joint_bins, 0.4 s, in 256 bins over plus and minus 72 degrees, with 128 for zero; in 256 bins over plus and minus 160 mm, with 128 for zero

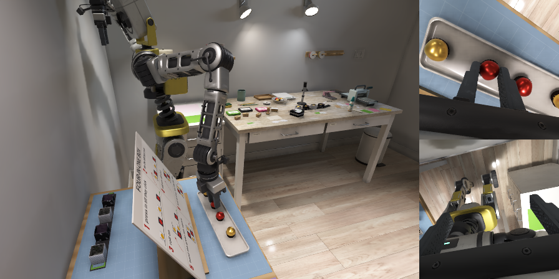R joints 157 47 -99 115 -31 106 -107, 228 -170 1310, 0 0 -100, 0 -100 0, 110. L joints 69 135 -141 103 89 -31 -21, -110 529 811, -15 -4 -99, -29 96 1, 27. Torso joints 469. Base. Camera 80 1128 1372, -25 -86 -44, -96 28 -1

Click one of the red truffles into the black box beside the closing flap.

128 128 128 128 128 128 128 255 102 128 152 135 147 117 120 60 128 128 128 128
